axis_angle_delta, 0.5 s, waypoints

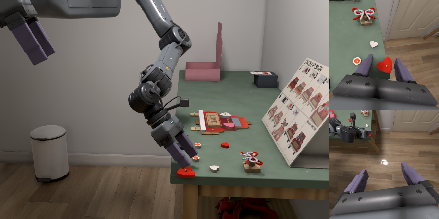R 353 -401 361, 32 30 -90, 70 -71 1, 94. L 514 -81 48, 63 15 -76, 23 -97 0, 61. Camera 953 -817 456, -55 78 -30, 82 58 0

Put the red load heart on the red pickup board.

right position: 0.0 0.1 0.0; rotation: 0.81 -0.12 0.57 0.1
left position: 0.1 -0.7 -0.8; rotation: -0.23 -0.81 0.53 0.5
